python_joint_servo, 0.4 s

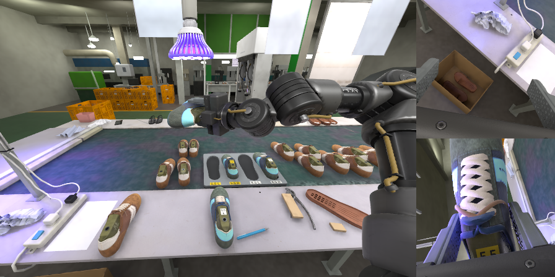R joints 134 51 -103 134 -43 -39 52, 562 -178 456, 91 40 -10, -7 -9 -99, 56. L joints 45 104 -21 140 -66 -15 -35, 428 511 272, 77 11 -62, 18 -98 5, 110. Torso joints 686. Base. Head -24 26. Camera 135 -37 578, 82 -36 -44, -41 -91 0
right.servo_j([2.339, 0.882, -1.793, 2.336, -0.751, -0.682, 0.902])
right.gripper.move(0.056)
left.servo_j([0.789, 1.824, -0.367, 2.436, -1.146, -0.255, -0.610])
left.gripper.move(0.110)
torso.move(0.686)
base.move(0.000, 0.000, 0.000)
head.move(-0.417, 0.455)

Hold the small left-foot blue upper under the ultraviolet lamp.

right.servo_j([2.357, 0.865, -1.768, 2.356, -0.760, -0.772, 0.988])
right.gripper.move(0.047)
left.servo_j([0.794, 1.827, -0.374, 2.437, -1.141, -0.255, -0.611])
